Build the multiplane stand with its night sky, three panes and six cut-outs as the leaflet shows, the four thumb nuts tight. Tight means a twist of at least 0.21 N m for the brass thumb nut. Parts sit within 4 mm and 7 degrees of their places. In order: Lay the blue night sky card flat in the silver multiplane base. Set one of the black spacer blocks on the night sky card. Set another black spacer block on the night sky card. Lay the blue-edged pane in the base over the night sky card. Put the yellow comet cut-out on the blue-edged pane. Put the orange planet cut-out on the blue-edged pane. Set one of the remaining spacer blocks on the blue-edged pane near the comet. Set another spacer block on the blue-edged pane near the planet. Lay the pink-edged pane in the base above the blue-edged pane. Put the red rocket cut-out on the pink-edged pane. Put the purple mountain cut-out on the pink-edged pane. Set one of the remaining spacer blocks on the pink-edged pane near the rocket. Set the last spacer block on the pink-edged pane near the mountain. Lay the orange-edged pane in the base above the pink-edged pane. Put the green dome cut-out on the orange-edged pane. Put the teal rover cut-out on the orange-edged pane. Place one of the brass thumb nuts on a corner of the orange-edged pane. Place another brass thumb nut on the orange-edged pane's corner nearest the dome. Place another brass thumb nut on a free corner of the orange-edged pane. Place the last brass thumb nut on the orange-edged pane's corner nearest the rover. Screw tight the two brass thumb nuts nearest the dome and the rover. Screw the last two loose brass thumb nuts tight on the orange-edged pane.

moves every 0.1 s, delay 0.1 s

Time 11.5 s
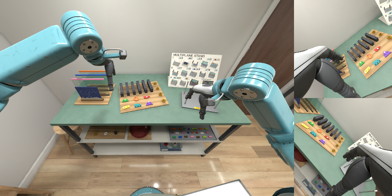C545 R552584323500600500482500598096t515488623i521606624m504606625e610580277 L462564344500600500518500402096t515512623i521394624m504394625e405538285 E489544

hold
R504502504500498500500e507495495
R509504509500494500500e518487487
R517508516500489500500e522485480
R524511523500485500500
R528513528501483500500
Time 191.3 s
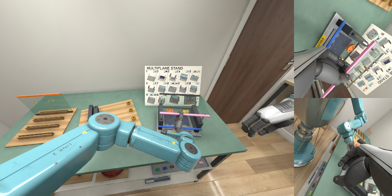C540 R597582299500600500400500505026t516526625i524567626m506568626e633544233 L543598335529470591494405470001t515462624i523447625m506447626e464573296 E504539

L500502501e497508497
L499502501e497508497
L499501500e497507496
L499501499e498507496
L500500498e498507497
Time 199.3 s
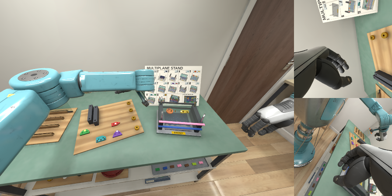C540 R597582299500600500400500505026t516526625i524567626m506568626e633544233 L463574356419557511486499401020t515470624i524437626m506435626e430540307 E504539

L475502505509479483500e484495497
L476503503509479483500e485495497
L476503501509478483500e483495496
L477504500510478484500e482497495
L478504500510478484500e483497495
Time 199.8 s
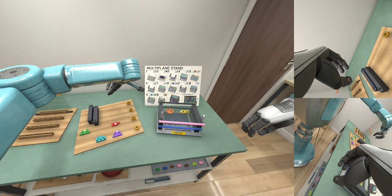C540 R597582299500600500400500505026t516526625i524567626m506568626e633544233 L451577357441580493529513405020t515470624i524437626m506435626e422537306 E504539

L479504500509478483500e483492494
L479505500509478483500e482489493
L480504500510478484500e483485492
L481504500510478484500e483485491
L482504501509478483500e484486491
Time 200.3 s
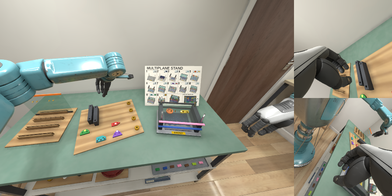C540 R597582299500600500400500505026t516526625i524567626m506568626e633544233 L441580357473596491568513428020t515470624i524437626m506435626e412533302 E504539

L483504502509479484500e483494491
L486503502508482486500
L490503502506486489500
L495502501503492494500
hold
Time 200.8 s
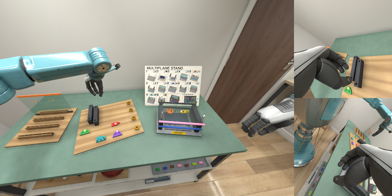C540 R597582299500600500400500505026t516526625i524567626m506568626e634544233 L435582358500600499589500455020t515470624i524437626m506435626e404530298 E504539

L500500500
hold
B500499499
B502491492
B505476480
L504499501 B508462469
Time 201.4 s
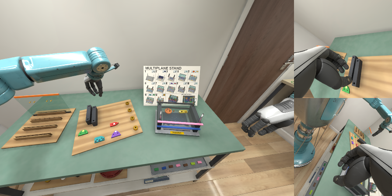C540 R597581299500600500400500505026t516526625i524567626m506568626e633544234 L435582358501600500590499456020t515470624i524437626m506435626e403531297 E504539

B509453462
B509451460
B508457464
B506469474
B503485487
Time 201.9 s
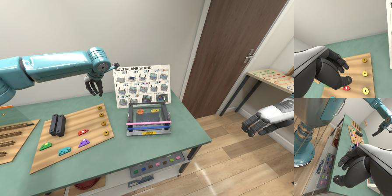C540 R597582299500600500400500505026t516526625i524567626m506568626e630544234 L434582358500600499590500456020t515470624i524437626m506435626e400531297 E504539

hold
hold
hold
hold
hold
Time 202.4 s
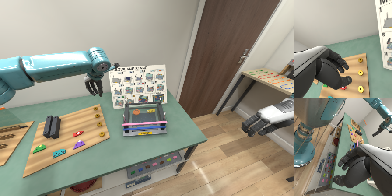C540 R597582299500600500400500505026t516526625i524567626m506568626e634544233 L434582359500600499590500456020t515470624i524437626m506435626e403531298 E504539

hold
hold
Lt500502501i500496501m500502499
Lt499513502i498484502m499512490
Lt500527502i497471501m499519473
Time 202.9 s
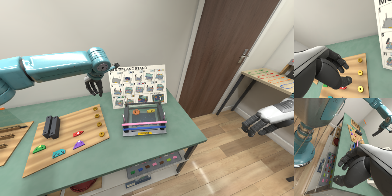C540 R597582299500600500400500505026t516526625i524567626m506568626e633544233 L434582359500600499590500456022t515472625i524434626m506437625e403531298 E504539

Lt500534499i494467498m500519461
Lt501528497i495474496m501507465
Lt500517496i494486496m501502480
Lt500508498m500501492
Lm500500494
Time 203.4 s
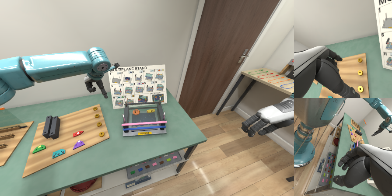C540 R597582299500600500400500505026t516526625i524567626m506568626e633544233 L434582359500600499590500456069t515510623i517396624m506457579e403531298 E504539

hold
hold
L496506497500502500500t500493502i500503501
L491512493500504500500t500489502i500508501
L486516491500506500500t500487501i500512500
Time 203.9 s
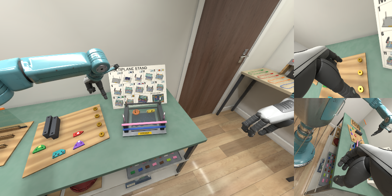C540 R597582299500600500400500505026t516526625i524567626m506568626e633544233 L433584358500600500589500454066t515509624i515399625m506456574e402531297 E504539

L485518489500507500500t500489498i500510497
L483521488500508500500t500491494i500509491
L482524487500509500500t500491488i500511483
L480525486500509500500t501489484i501511485
L480524486500509500500t501490487i501510491
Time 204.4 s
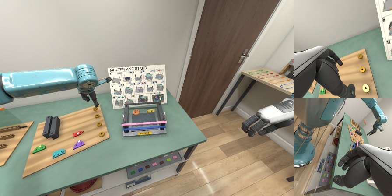C540 R597582299500600500400500505026t516526625i524567626m506568626e633544233 L424595352500600500581500441037t516490616i516420613m506456574e391536290 E504539

L481524487500509500500t501488493i501509498
L481524487500509500500t500498498i500500499e481507479
L481525486500510500500t500495499i501504499m500500498e481506478
L481524486500509499500t500498500i500503500m500501500
L481524486500509500500t500497500m500500501
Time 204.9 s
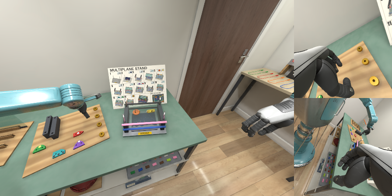C540 R597581299500600500400500505026t516526625i524567626m506568626e633543233 L414608344500600500569500428021t516479606i517429607m506456573e380540279 E504539

L481523487500509500500t500498500m500500501
L481525486500509500500t500499499i500502499
L481524487500509500500t501495498i501506498m500500497
L482522487500508500500t500501500i500501500m501500500
L484520488500508500500t500500501i499498501m500500501
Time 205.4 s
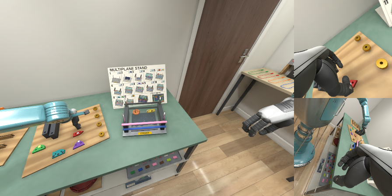C540 R597581298500600500400500505026t516526625i524567626m506568626e633544232 L403620337500600500556500417014t517474605i518434606m506456573e372545267 E504539

L486517490500507500500i499497501
L489514493500505500500
L494508496
hold
hold
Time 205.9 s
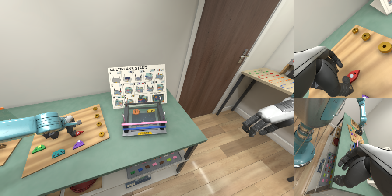C540 R597581298500600500400500505026t516526625i524567626m506568626e633544233 L398627333500600500549500413016t517475607i517432608m506456574e368547260 E504539

hold
hold
hold
L499500500
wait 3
L500507500
L500514500
L500520500
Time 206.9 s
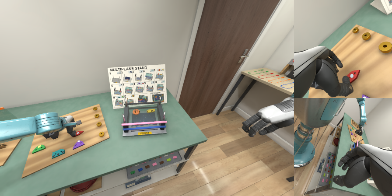C540 R597581298500600500400500505026t516526625i524567626m506568626e633544233 L397628333500600500549500413016t517475607i517432608m506456574e368547260 E504539

L500522500e505504510
L500519499e504503508
L500513500e503504505
L500508500e501502502
Le500501500
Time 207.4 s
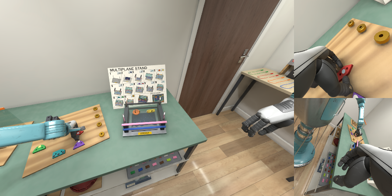C540 R597582299500600500400500505026t516526625i524567626m506568626e633544233 L397639333500600500549500413016t517475607i517432607m506456574e370550264 E504539

Li500499501
Lt501500500
Lt501497500i500502501
Lt501495500i500504501
hold
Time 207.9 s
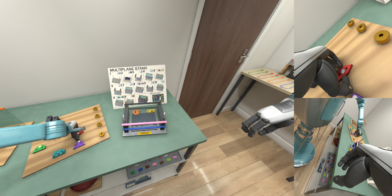C540 R597582299500600500400500505026t516526625i524567626m506568626e633544233 L397639333500600500549500413016t517475606i517432607m506456574e370551264 E504539

Li500504501
Lt500502500i500500501
Lt500500499i500502499m500500499
Lt500497498i501504498m500500497
hold
Lt500496499m500500497
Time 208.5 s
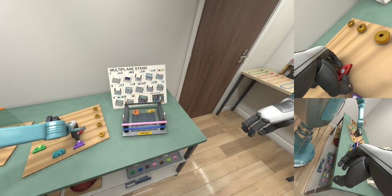C540 R597582299500600500400500505026t516526625i524567626m506568626e633544233 L397639333500600500549500413011t517472606i518436607m506457573e371551264 E504539

Lt501496499i501505499m500500497
Lm500500497
Lm500500497
hold
L500501499t500496499i500506499m500500497
L500495499
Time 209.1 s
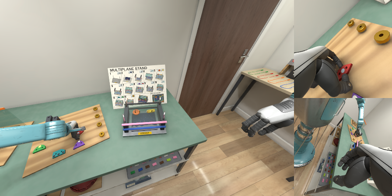C540 R597582299500600500400500505026t516526625i524567626m506568626e633544233 L397639333500600500549500413010t518471606i518436607m506456567e370551264 E504539

L501488500m500500497
L502479501500501500500
L505475502
L514474506500502499500m500499498
L524475510499503499500e504491511
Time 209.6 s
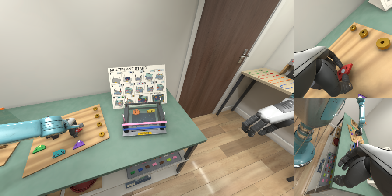C540 R597582299500600500400500505026t516526625i524567626m506568626e633544233 L399631333500600500548500412010t518471607i518436608m506456564e369548262 E504539

L534476513499504499500
L541476516499505499500
L545476517499506499500
L546476517499506499500
L546476516499506499500e520489530
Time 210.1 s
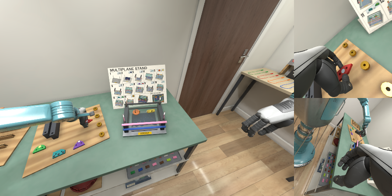C540 R597582299500600500400500505026t516526625i524567626m506568626e633544233 L417618340502600498541498409010t518471607i518436608m506455562e374545272 E504539

L546476514500506499500e522488529
L546475513501506500500e523489527
L546475511501506500500e527489527
L546475510501507501500
L547478508502507501500
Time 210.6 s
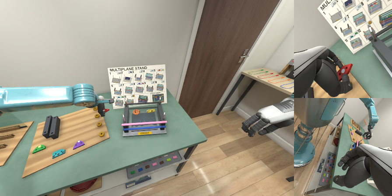C540 R597581299500600500400500505026t516526625i524567626m506568626e633544233 L442604347502600498530498405010t518471607i518436608m506455562e387539287 E504539

L547483508502506501500
L547490507501506501500e534494522
L548499506501506500500e537497521
L549506505501506500500e538502519
L548514505500505499500e539508517
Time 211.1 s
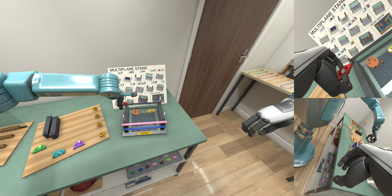C540 R597582299500600500400500505026t516526625i524567626m506568626e633544233 L468597351500600501519501402010t518471607i518436608m506455562e405535300 E504539

L548519505500505499500e541512515
L549522504500506499500e542514513
L548521504499506499500
L541518503499505500500
L531513502500504500500
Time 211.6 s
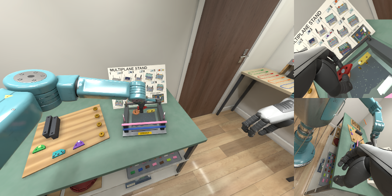C540 R597582299500600500400500505026t516526625i524567626m506568626e633544233 L495607353501600499508499400010t518471607i518436608m506455562e428541307 E504539

L517507501
L505503501
hold
hold
hold
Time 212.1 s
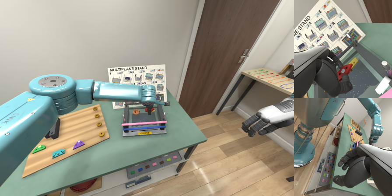C540 R597581299500600500400500505026t516526625i524567626m506568626e633544233 L503611354501600499505499400010t518471607i518436608m506455562e436545308 E504539

hold
L500501500501501499500
L501503501501503498500
L501503501
L500502501
L500502500
